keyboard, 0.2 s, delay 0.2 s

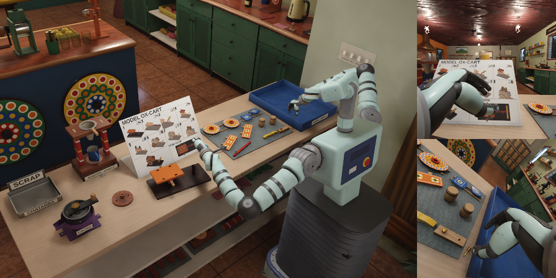R 541 1167 1830, -5 100 -6, -43 3 90, 27, tips 12 12 104, 13 67 105, 5 37 62. L 13 1109 1445, 13 52 85, 81 44 -39, 30, tips 13 -18 104, 18 -60 105, 3 -60 105. Base. Camera 2088, 2 60 80, 100 -4 0

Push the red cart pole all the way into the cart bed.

R> d4 f25 i4 e2 l7 x2 thumb 0 1 0
